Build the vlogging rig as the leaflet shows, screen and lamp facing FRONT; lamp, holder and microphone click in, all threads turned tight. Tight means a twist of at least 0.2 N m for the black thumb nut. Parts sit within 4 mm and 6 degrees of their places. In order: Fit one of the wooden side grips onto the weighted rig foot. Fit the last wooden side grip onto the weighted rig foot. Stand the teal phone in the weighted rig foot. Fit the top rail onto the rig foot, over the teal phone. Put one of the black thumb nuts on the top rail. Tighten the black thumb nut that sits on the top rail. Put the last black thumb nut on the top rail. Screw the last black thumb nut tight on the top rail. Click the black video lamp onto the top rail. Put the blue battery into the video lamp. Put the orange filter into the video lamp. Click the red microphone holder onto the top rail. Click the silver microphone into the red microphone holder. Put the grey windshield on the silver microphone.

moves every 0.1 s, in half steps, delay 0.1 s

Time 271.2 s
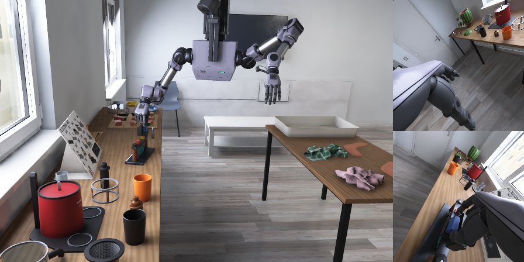C516 R430641748502600497480498402019t514523624i523570625m505545563r488543555l472540551e438616851 L599585692500600500518500598096t515512623i526395624m505394625r484394622l460398603e646493772

R500500500t500499500i500501500
hold
R500496500t500499500
R502480501t500499500i500501500
R497464501500502500500t500497500i500502500
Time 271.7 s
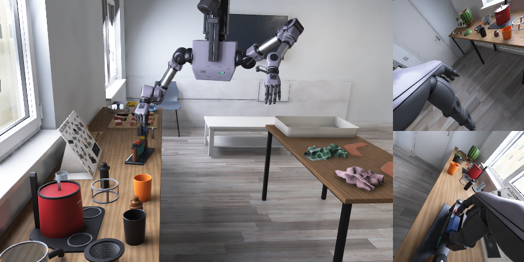C516 R430641748502600498480498402022t514521624i523572625m505545563r488543555l472540551e437615851 L599585692500600500518500598096t515512623i526395624m505394625r484394622l460398603e646493772

R479456500500514500500t501493500i501507500m500499503r500499503l500499502
R461458501500528500500t501492500i501507500m500499507r500499505l500499504
R446466503502538501500m500498507r500499505l500499505
R441478504502542501500m500500506r500499506l500499505
